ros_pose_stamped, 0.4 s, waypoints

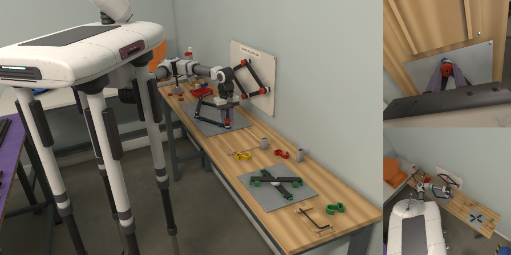R 461 -351 50, -1 -1 -100, -65 76 0, 27. Base. Camera -803 -767 723, 80 38 -47, 39 -92 -9
pose: {position: {x: 0.4606, y: -0.3514, z: 0.0503}, orientation: {x: 0.349, y: -0.937, z: 0.001, w: 0.005}}
gripper: {position: 0.0271}
base: {forward: 0.0000, left: 0.0000, turn_left: 0.000}

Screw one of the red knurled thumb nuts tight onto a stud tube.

pose: {position: {x: 0.4606, y: -0.3514, z: 0.0493}, orientation: {x: -0.104, y: -0.995, z: 0.005, w: 0.004}}
gripper: {position: 0.0000}
base: {forward: -0.0002, left: -0.0001, turn_left: 0.000}
